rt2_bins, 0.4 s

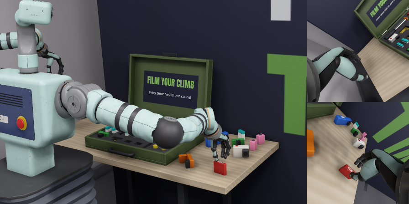R 433 -495 66, 0 1 -100, 99 -16 0, 26, tips 12 20 104, 18 59 105, 3 59 105. L 415 311 311, 0 0 -100, -100 0 0, 44, tips 13 -11 105, 18 -68 106, 3 -68 106. Base. Camera -1005 -1298 780, 76 58 -29, 59 -81 -6

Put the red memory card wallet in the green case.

0 127 128 109 126 129 125 204 128 132 128 128 124 128 128 124 128 128 128 128 128 128 128 114 128 128 128 128 128 128 128 128 128 128 128 128
